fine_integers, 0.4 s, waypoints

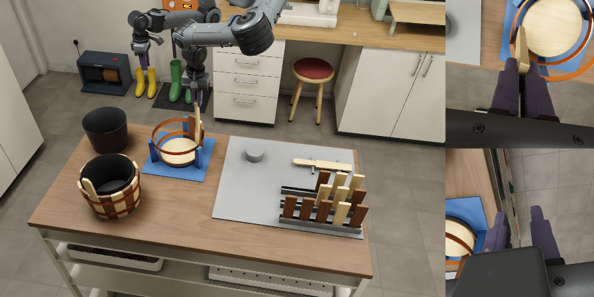R 320 -260 280, 0 0 -100, -72 -70 0, 25. L 336 144 314, 0 0 -100, 63 -78 0, 10. Base. Camera 996 1061 1155, -47 -55 -69, -76 65 1
32003,-26004,27979,28920,-12227,4,2545,33598,14401,31448,-29598,-10481,-36,1002,0,0,0

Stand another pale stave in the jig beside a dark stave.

31998,-25998,27985,28921,-12229,2,2545,32445,15138,20372,-30453,-10895,-551,738,0,18,0
